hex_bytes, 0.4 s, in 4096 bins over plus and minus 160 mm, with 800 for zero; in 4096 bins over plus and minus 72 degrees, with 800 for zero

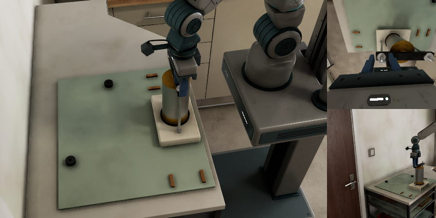R 47 816 773, 0 100 0, -24 0 97, 39. Base. Camera 1059, 0 76 65, 100 0 0

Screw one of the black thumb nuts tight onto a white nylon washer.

84180170D800800800A49800800800
